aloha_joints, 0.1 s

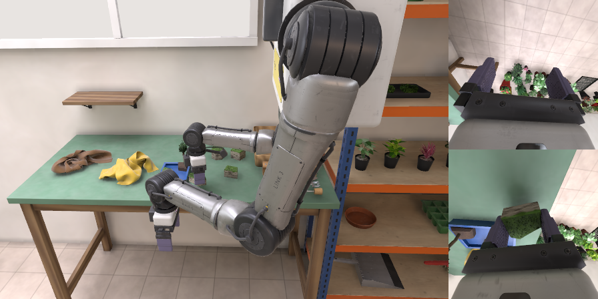R joints -9 4 11 100 6 -93 -27, 335 -324 65, 0 1 -100, -31 95 1, 59. L joints 8 -7 -35 79 -1 -89 36, 379 -17 55, 0 0 -100, 0 100 0, 94. Torso joints 570. Base. Camera 157 697 710, 7 -89 -46, -100 -6 -2
[0.136, -0.116, -0.613, 1.373, -0.016, -1.551, 0.622, 1.00, -0.151, 0.074, 0.184, 1.751, 0.107, -1.616, -0.477, 0.62, 0.570, 0.000, 0.000, 0.000]

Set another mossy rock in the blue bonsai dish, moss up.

[0.137, -0.117, -0.613, 1.369, -0.015, -1.548, 0.623, 1.00, -0.046, -0.032, 0.304, 1.675, -0.016, -1.618, -0.206, 0.47, 0.571, 0.000, 0.000, 0.000]
